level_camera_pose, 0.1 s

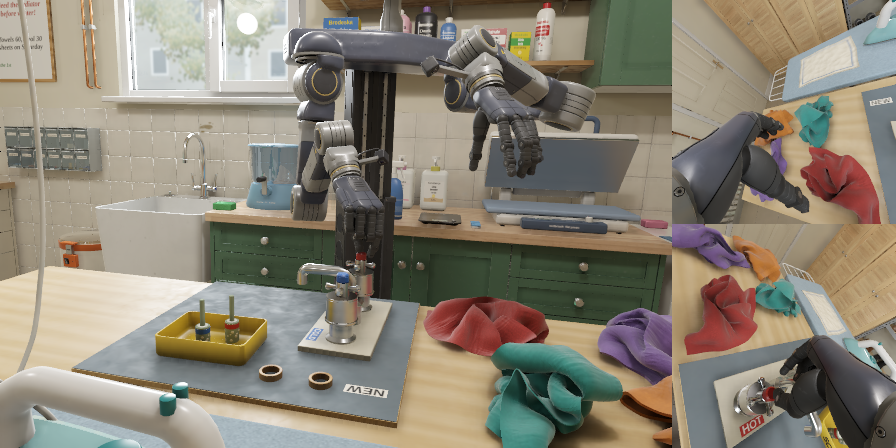R 62 204 857, 0 100 -1, 46 -1 -89, 10, tips 13 30 123, 15 66 125, 6 44 72, -10 40 66, -22 39 58. L 267 41 786, 0 100 0, -28 0 96, 96, tips 15 12 123, 21 -106 124, 4 -106 125, -13 -107 122, -28 -104 102. Base. Camera 352, 0 18 98, 100 -3 0
R515551464500600499546499411010t500500500i500500500m500500500r500500500l500500500 L567510447500600500472500596096t500500500i500500500m500500500r500500500l500500500 B500500500

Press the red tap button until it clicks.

R516556463500600500547500411013t503497502i500499500m500500502 L567510446500600500472500596096
